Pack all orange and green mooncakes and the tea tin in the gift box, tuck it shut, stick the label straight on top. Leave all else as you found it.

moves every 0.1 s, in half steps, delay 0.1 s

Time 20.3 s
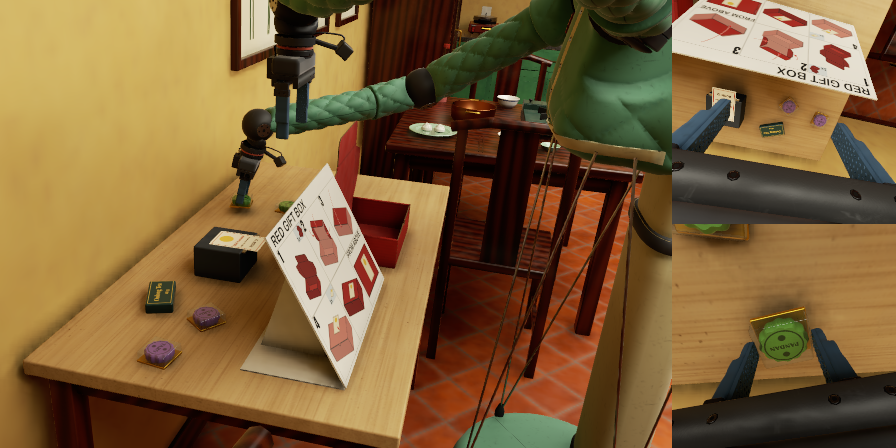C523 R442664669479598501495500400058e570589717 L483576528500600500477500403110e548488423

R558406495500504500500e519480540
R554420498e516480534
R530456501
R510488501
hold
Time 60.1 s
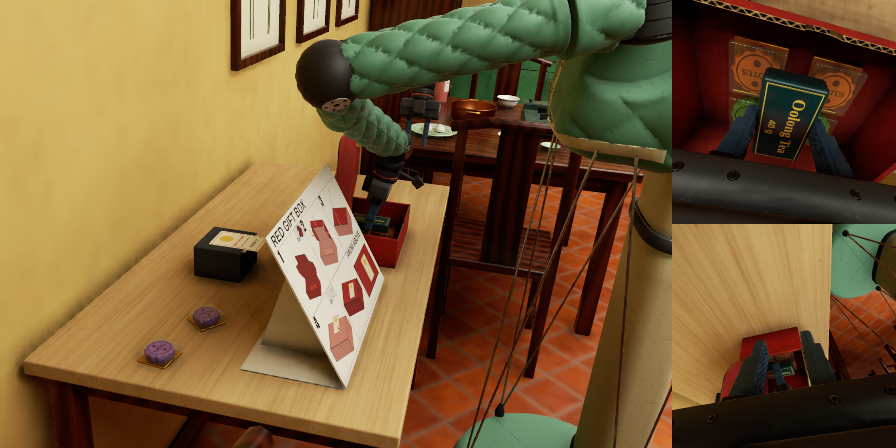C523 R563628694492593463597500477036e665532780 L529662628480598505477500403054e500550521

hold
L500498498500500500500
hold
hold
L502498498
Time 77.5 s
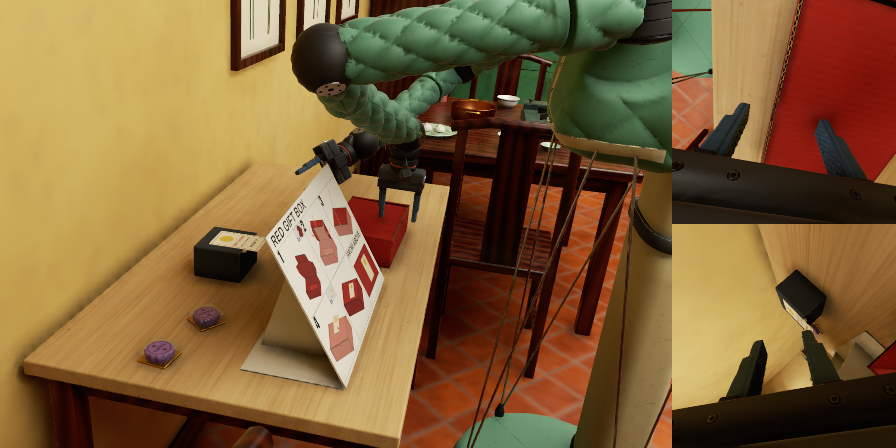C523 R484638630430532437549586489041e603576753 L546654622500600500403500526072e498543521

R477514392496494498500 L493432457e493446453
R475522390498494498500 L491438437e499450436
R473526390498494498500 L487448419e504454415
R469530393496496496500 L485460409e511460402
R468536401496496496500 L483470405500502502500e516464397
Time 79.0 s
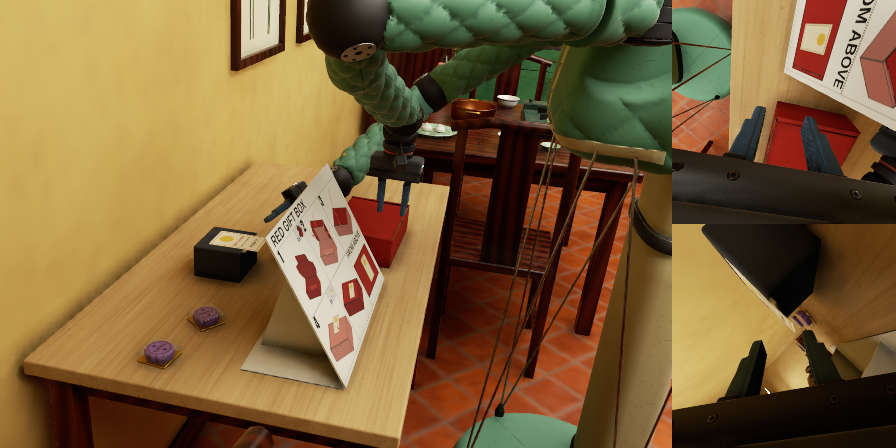C523 R470651584436531430553584488041e576593720 L537635580499600500404499527040e506520474

hold
R502496502 L504498502
R502496504 L504498504
hold
hold
hold
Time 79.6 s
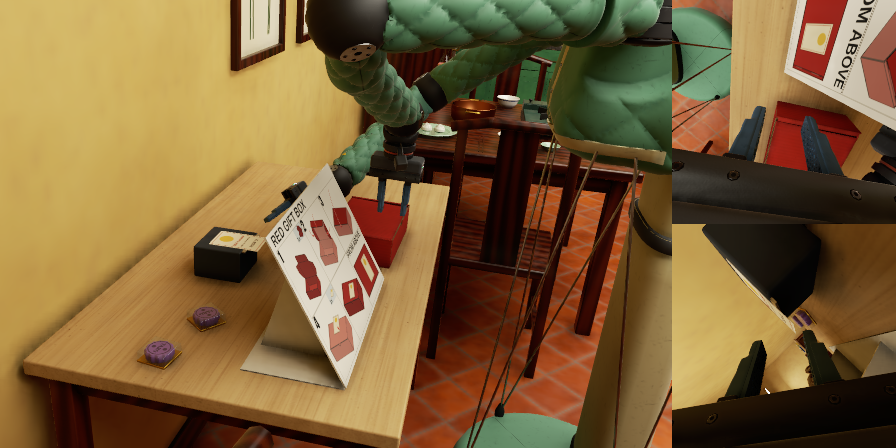C523 R470651584436531430553584488041e576593720 L537635581499600500404499527040e506520475

R500498496
R493500491
R486504483
R481508478
R481508476
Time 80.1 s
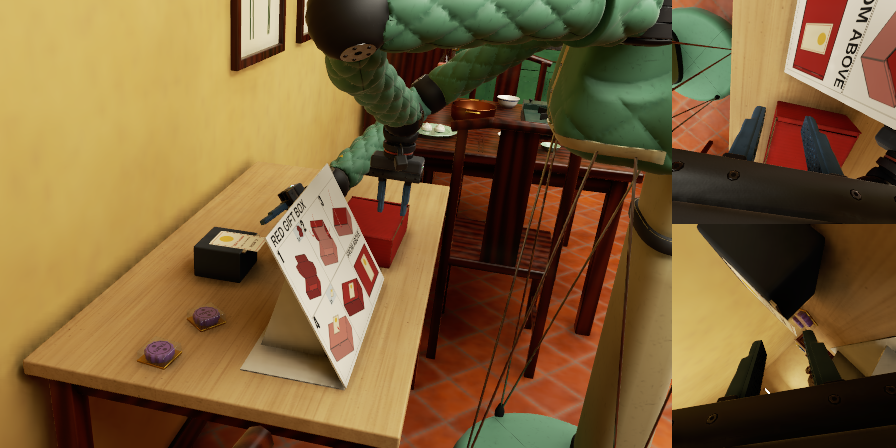C523 R468652582436531429553584488041e575594717 L537635581499600500404499527040e506520475

R481506478
R486504484
R493502491
hold
hold
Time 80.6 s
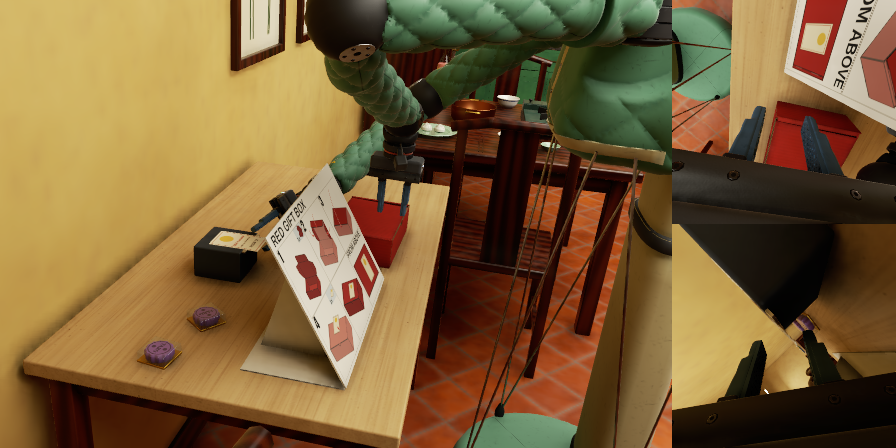C523 R464654577436531429553584488041e572596711 L537635581499600500404499527040e506520475

R502496502500500500460
hold
hold
hold
hold
hold
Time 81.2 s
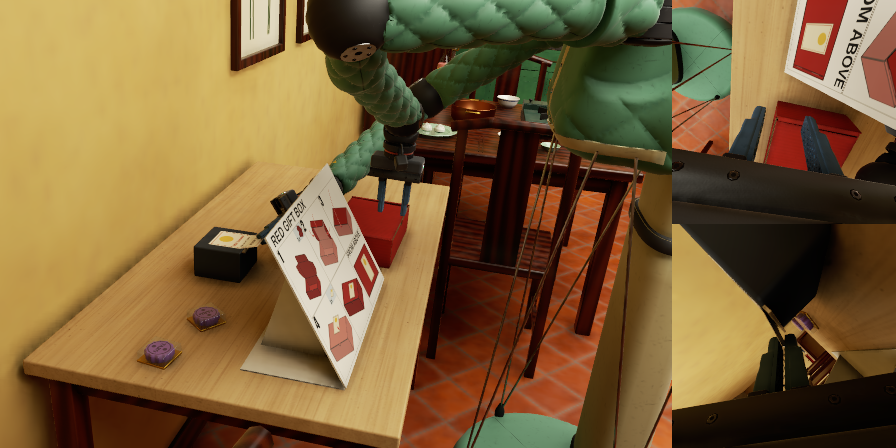C523 R464653577436530429553584488002e572595711 L537634581499600500404499527040e506520475

hold
hold
hold
hold
R498502502
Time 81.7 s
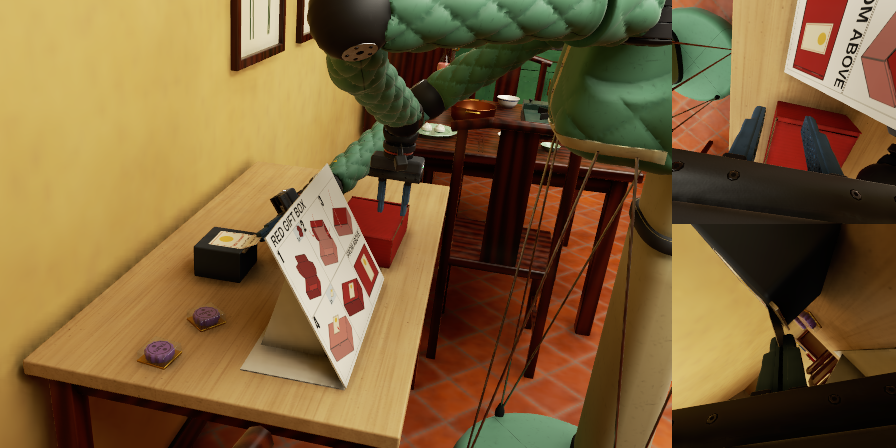C523 R464653577436530429552585488001e572596711 L537635581499600500404499527040e506520475

R500496502
R502480502502500500500
R506464501502500504500
R510444499504500514500
R516432498505500524500
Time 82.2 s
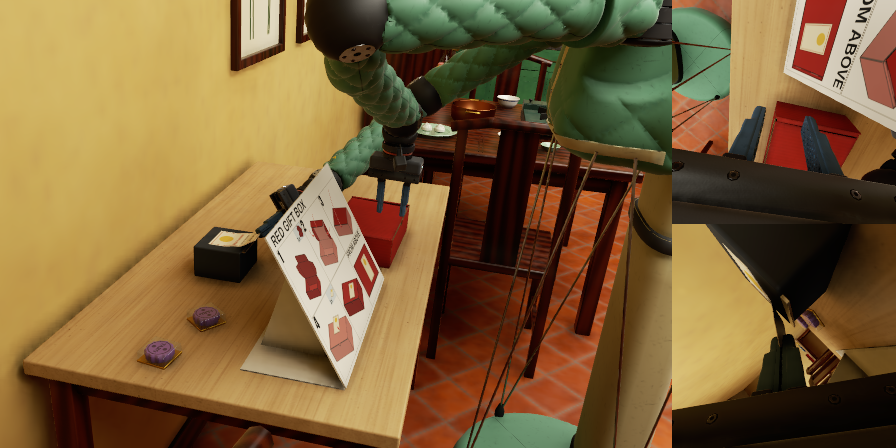C523 R464649577436529429551585489000e571593713 L537635580499600500404499527040e506520475

R526424501505500528500
R535422510505500528500
R553432522504502520500e532498537
R571444538501502512500e540488554
R583462553501502508500
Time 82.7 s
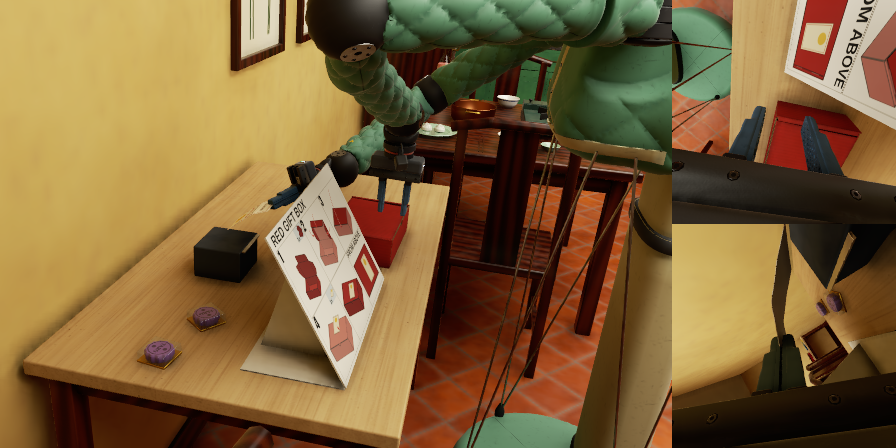C523 R471632579430519431532594493000e577594720 L537635581499600500404499527040e506520475

R590480564
R592494568
R595504570498502502500
R594510566e602518551
R596516563500502502500
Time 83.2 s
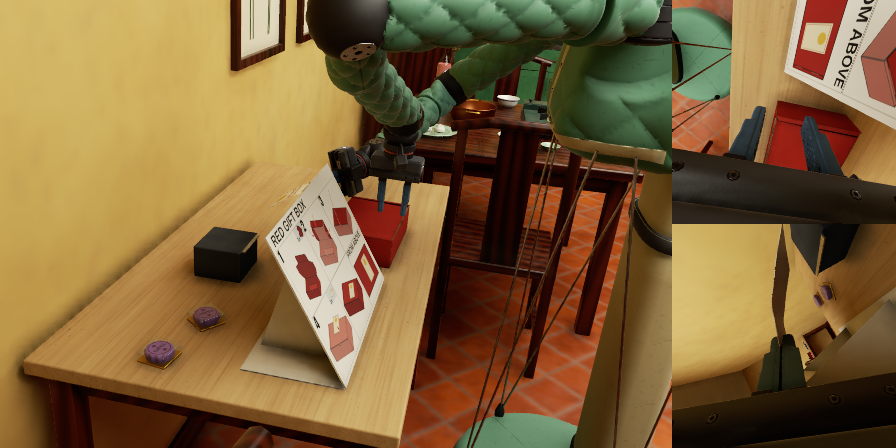C523 R494627595428517432529596493000e597593738 L537635581499600500404499527040e506520475

R595516559500500504500
R597518559
R597518557500502502500
R597520557500502502500
R589520554500502502500e625510516
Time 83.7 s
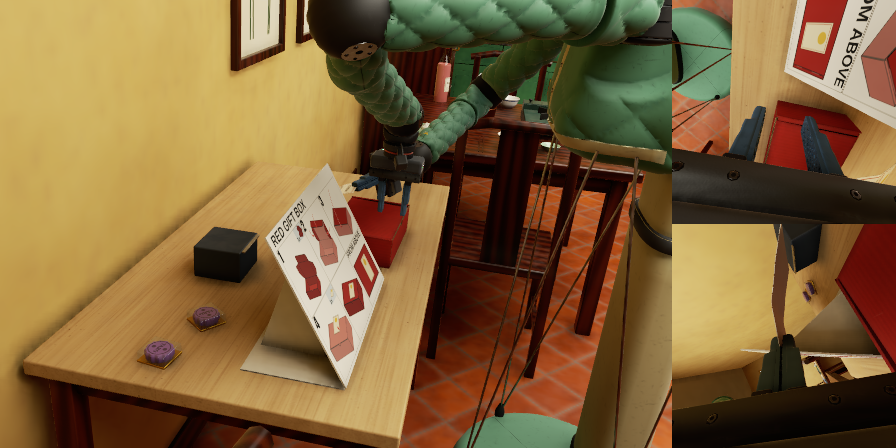C523 R520632611427516433527596494000e628595750 L537635581499600500404499527040e506520475

R583520555500502502500e616502515
R561514541e587500508
R543512527e563504501
R520504514e534506496
Re509508495
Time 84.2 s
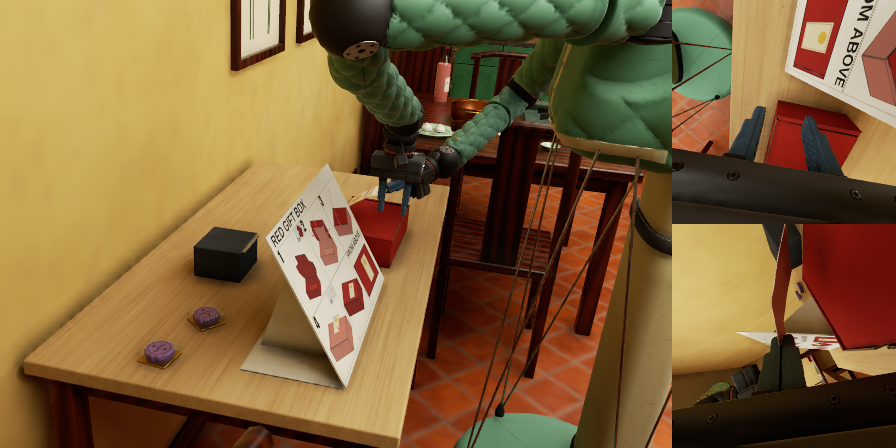C523 R538636624426515434526596494000e655595754 L537634581499600500404499527040e506520475

R502498498500500502500
hold
hold
hold
hold
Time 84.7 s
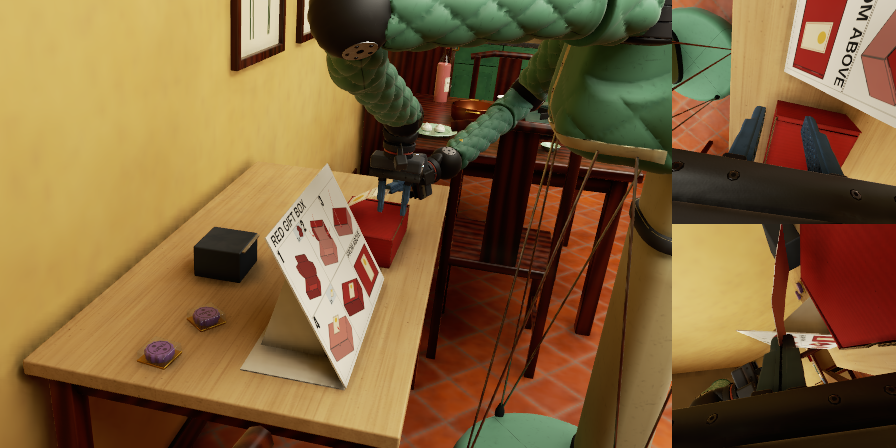C523 R539637625426515434525597493000e658596754 L537635581499600500404499527040e506520475

R500498496
R499498494
hold
hold
hold
R502498498500500496500
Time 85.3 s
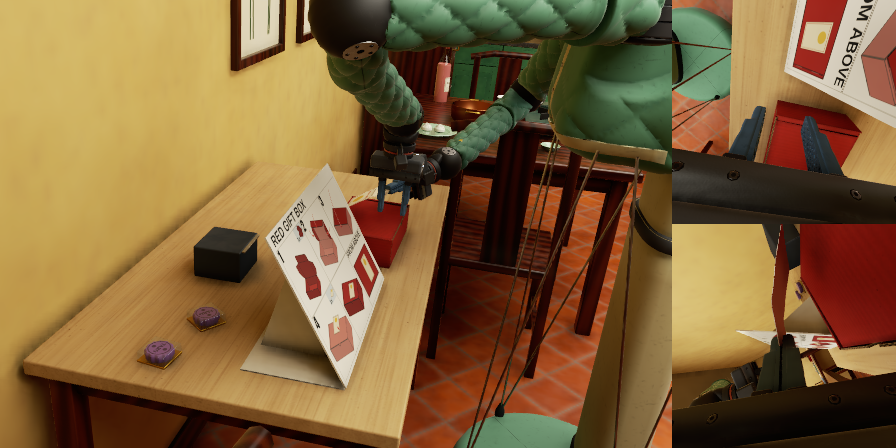C523 R539637624426515434525597493000e657596753 L537635581499600500404499527040e506520475

R502502500497500492500
R500504500497500488500
R500508500496500484500
R500512500496500486500
R506520499497500488500
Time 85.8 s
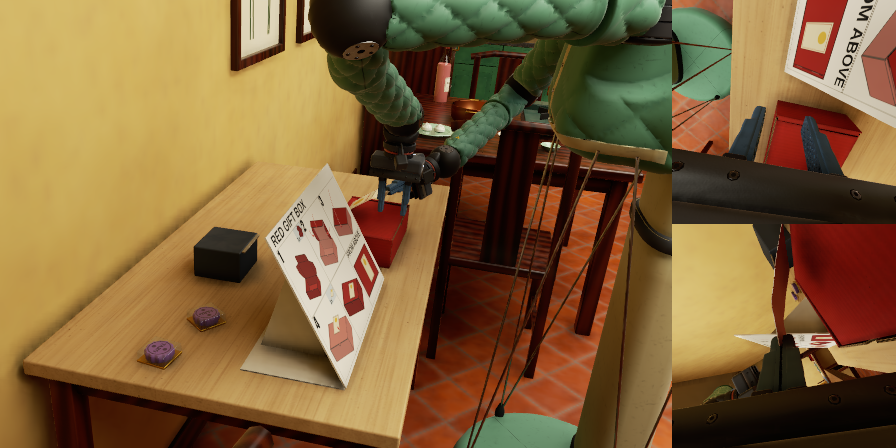C523 R538638624427519434533594491000e652592756 L537635581499600500404499527040e506520475

R510524497
R514526496
R515530494e510520485
R513528494e512520484
R509528495e518526480
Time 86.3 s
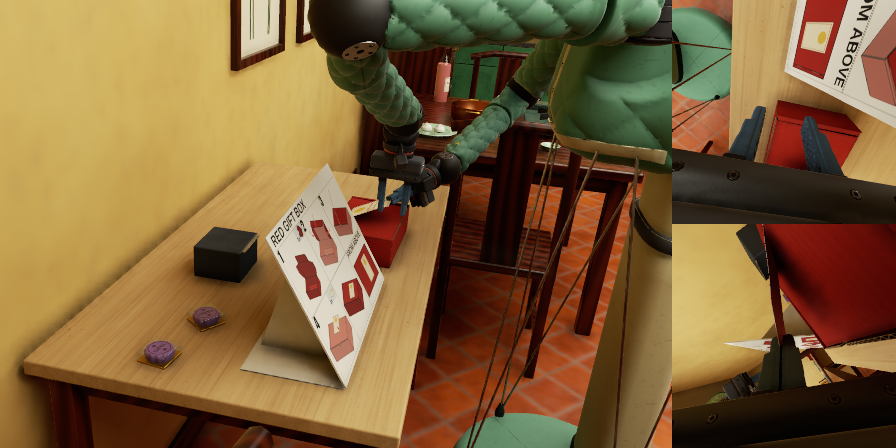C523 R540645624428522434538592489000e654595754 L537635581499600500404499527040e506520475

R510528497e522528479
R508520497e516522482
R504510498500500500513e509514487
R502504498e501508492
Re496506496
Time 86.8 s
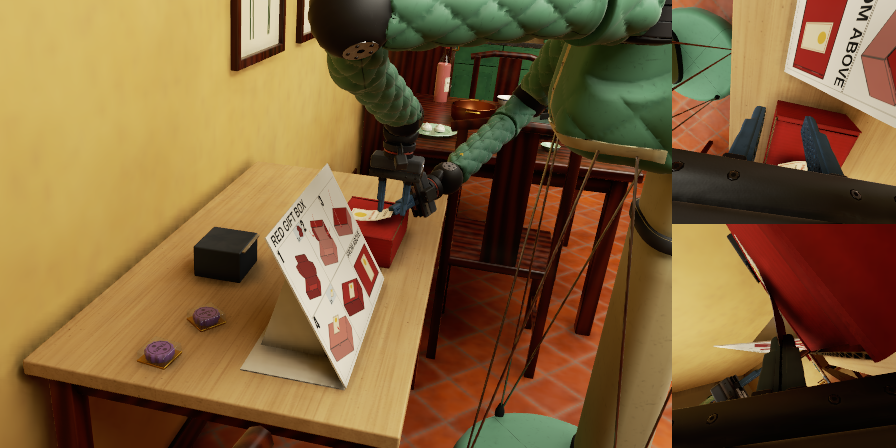C523 R542651623429522433538592489001e660600750 L537635581499600500404499527040e506520475

Re494504499
Re494502499
Re494502499
Re494502499
Re494504499
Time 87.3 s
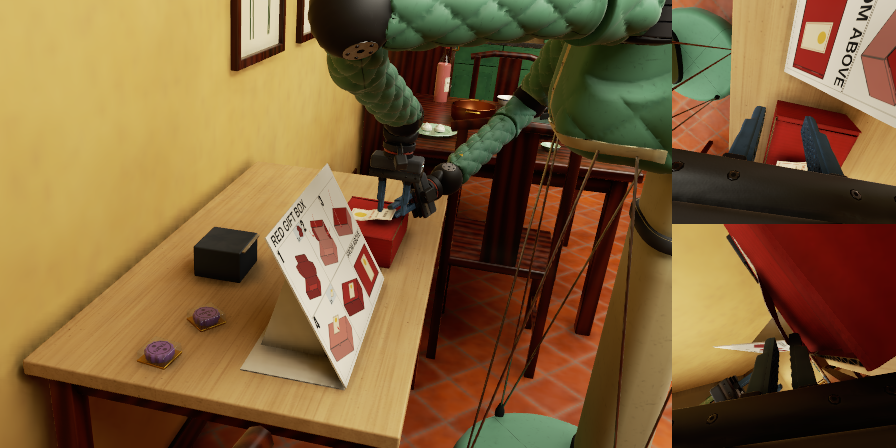C523 R542652623429522433538592489013e660600750 L537635581499600500404499527040e506520475

Re496502496
Re496502496
Re496502496
Re494504499
Re494504499
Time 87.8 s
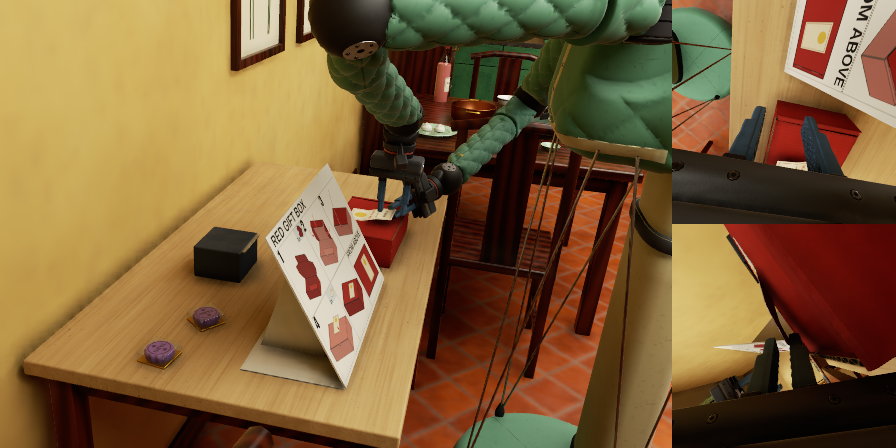C523 R542652623429522433538592489013e660600750 L537635581499600500404499527040e506520475

hold
hold
hold
R510494497 L497502510
R521490493 L491506525
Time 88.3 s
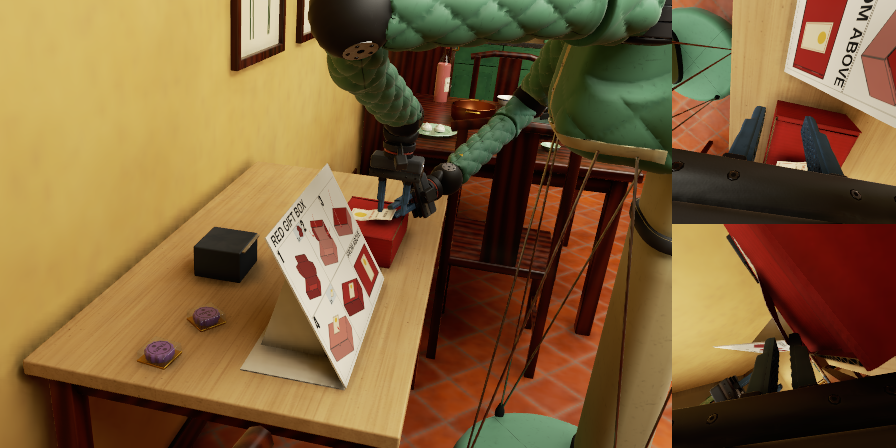C523 R542652623429522433538592489013e660600750 L537635581499600500404499527040e506520475

R539478489 L479514549
R553464490500500500540 L471520566
R563450505502500500540 L465522583e473518584
R565446525500500500540e529440541 L464524587502500502500e476518587
R566448549500500500540e559434539 L462524591
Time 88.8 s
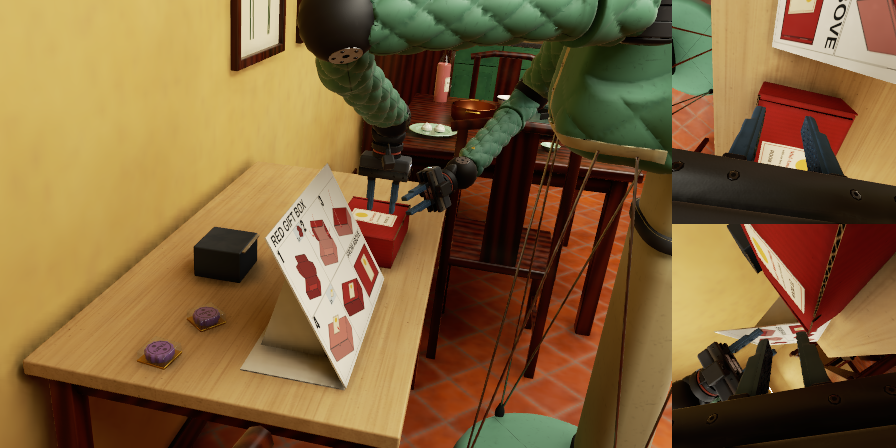C523 R552645622428522434538592490038e662593755 L531639595499600500404499527040e501524489

R564456565500500500523e579430535 L466526587
R559460572e575422536 L477528581
R554464568e553414538 L487532578
R540472550 L500534570
R526480529 L507532560
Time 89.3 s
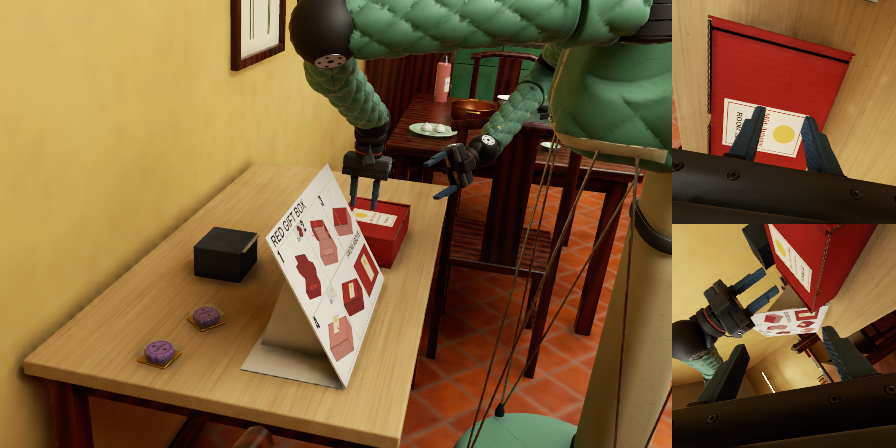C523 R568634640428523434538592490080e679572766 L523647618498600500404498527040e497530511

R511488511 L511526541
L509516523
L505516511
R504498496 L502520502
L502518498
